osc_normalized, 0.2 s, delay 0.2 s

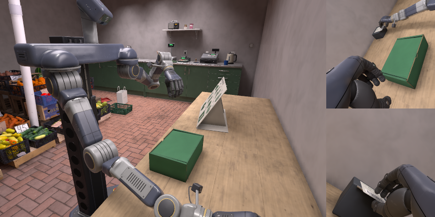R 798 -336 82, 82 0 -57, 57 0 82, 13, tips 15 33 124, 21 61 125, 4 61 125, -12 60 122, -28 62 109. L 356 201 241, 13 -13 -98, -70 70 -18, 30, tips 15 -24 124, 21 -70 125, 4 -69 125, -13 -70 122, -28 -72 110. Base. Camera 679 -666 503, -37 86 -34, 92 40 1

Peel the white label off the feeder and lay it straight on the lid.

[0.006, 0.002, 0.000, 0.000, 0.000, 0.000, 1.00, 0.000, 0.022, 0.000, 0.000, -0.020, 0.001, 0.000, -0.020, 0.001, 0.000, -0.020, 0.001, -0.001, -0.015, 0.000, 0.000, 0.000, 0.000, 0.000, 0.000, 0.000, 0.37, 0.000, 0.000, 0.000, 0.000, 0.000, 0.000, 0.000, 0.000, 0.000, 0.000, 0.000, 0.000, 0.000, 0.000, 0.000, 0.000, 0.000, 0.000]
